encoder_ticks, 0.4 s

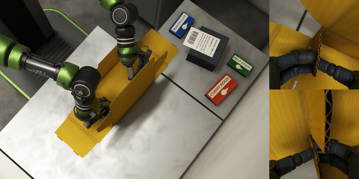R joints -21 8 78 -31 -85 -59, 538 -92 806, 27 20 -94, 0 98 21, 0, tips 0 -6 127, 12 7 130, -12 8 129. L joints -7 -6 88 51 -43 78, 545 118 819, 53 0 -85, 28 -94 17, 0, tips 0 9 129, 12 -7 129, -12 -9 130. Torso joints 721. Base. Camera 764 -189 2030, -16 19 -97, 76 65 1
1808,2136,2930,1690,1086,1375,0,0,-6,127,12,7,130,-12,8,129,1973,1975,3044,2627,1556,2936,0,0,9,129,12,-7,129,-12,-9,130,721,0,0,2048

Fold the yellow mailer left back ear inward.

1811,2129,2967,1694,1057,1352,0,0,-8,127,12,8,130,-12,9,129,1973,1974,3042,2635,1561,2930,0,0,-3,121,12,-1,126,-12,0,125,721,0,0,2048
